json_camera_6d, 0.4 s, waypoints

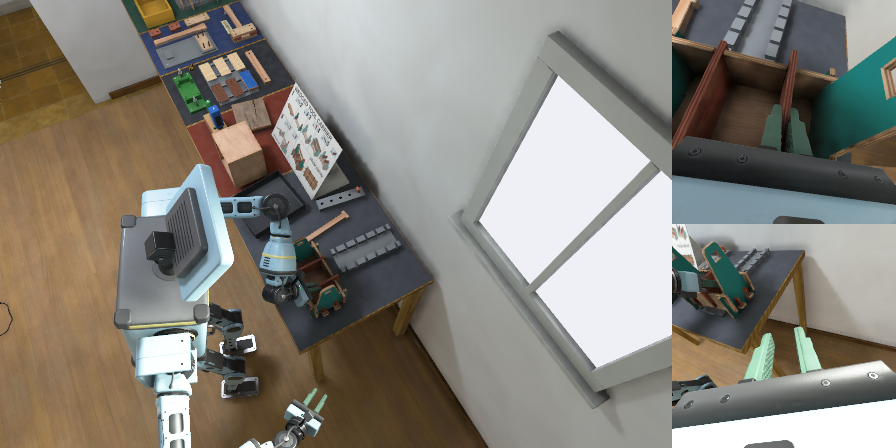R -56 560 1517, 46 -43 78, 86 45 -25, 27. L -75 244 1794, 67 -2 74, 49 76 -42, 8. Base. Camera 1791, 0 -48 -87
{"right": {"position": [-0.056, 0.560, 1.517], "rotation": [0.242, -0.782, -0.574, 0.857, 0.450, -0.252], "gripper": 0.027}, "left": {"position": [-0.075, 0.244, 1.794], "rotation": [0.558, -0.648, -0.518, 0.490, 0.761, -0.425], "gripper": 0.008}, "base": [0.000, 0.000, 0.000]}

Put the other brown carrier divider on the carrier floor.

{"right": {"position": [-0.056, 0.560, 1.517], "rotation": [0.242, -0.782, -0.574, 0.857, 0.450, -0.252], "gripper": 0.027}, "left": {"position": [-0.075, 0.248, 1.803], "rotation": [0.560, -0.648, -0.517, 0.488, 0.762, -0.426], "gripper": 0.000}, "base": [0.000, 0.000, 0.000]}
